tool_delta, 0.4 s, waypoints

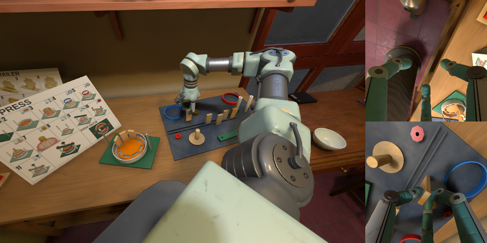R 34 471 531, -1 100 0, -33 0 94, 5, tips 0 -14 145, 5 7 142, -5 7 143. L -531 367 -11, 0 100 0, -86 0 51, 60, tips 0 38 147, 33 -19 147, -33 -19 146. Base. Head -49 46. Camera 586, 0 72 69, 100 0 0

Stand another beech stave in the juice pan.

R610488459510506559525t500530479i472480472m529479471 L500501500500500500499t500500500i500500500m500500500 B500500500
